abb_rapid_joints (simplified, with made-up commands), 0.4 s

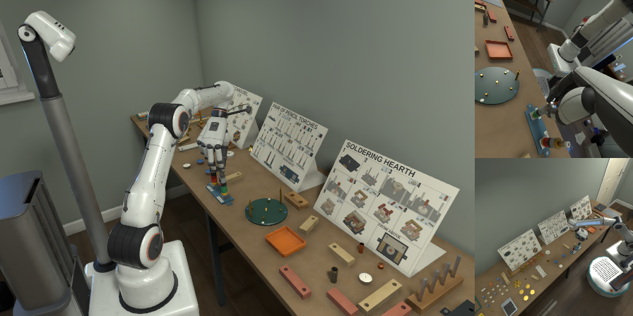R joints -52 39 63 -63 151 118, 404 409 167, 2 0 -100, -62 -78 -1, 10, tips 21 51 176, 34 81 178, 8 83 178, -15 60 80, -31 59 73. Torso joints 457. Base. Camera 153 -734 827, 24 85 -48, 95 -30 -7
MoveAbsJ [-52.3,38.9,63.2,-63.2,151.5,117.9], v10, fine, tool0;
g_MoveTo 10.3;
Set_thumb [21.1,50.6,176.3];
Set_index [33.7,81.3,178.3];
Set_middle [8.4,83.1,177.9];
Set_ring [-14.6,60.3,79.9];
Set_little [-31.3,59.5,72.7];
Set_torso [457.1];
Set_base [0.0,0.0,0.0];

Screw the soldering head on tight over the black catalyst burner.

MoveAbsJ [-44.8,37.9,65.0,-35.9,140.4,156.0], v300, fine, tool0;
g_MoveTo 0.0;
Set_thumb [22.3,58.7,174.0];
Set_index [32.8,77.4,177.1];
Set_middle [8.3,79.8,176.6];
Set_ring [-14.9,60.8,79.6];
Set_little [-30.7,59.4,72.6];
Set_base [0.2,-0.1,0.0];
